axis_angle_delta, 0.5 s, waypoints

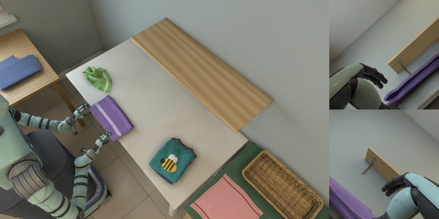R 418 -111 38, 89 13 -44, 44 0 90, 61, tips 13 3 105, 17 76 105, 3 76 105. L 430 144 15, 97 -11 -20, -21 0 -98, 50, tips 13 -8 105, 18 -71 105, 3 -70 105. Base. Camera 315 -739 1276, 33 39 -86, 77 -64 0

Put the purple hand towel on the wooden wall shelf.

right position: -0.1 0.4 -3.0; rotation: -0.05 -0.99 -0.14 14.3; gripper: 6.0; thumb: 0.0 -0.1 0.0; index: 0.0 0.0 0.0; middle: 0.0 0.0 0.0
left position: 1.3 0.0 -0.1; gripper: 5.0; thumb: 0.0 0.0 0.0; index: 0.0 0.0 0.0; middle: 0.0 -0.1 0.0
base: 0.0 0.0 0.0
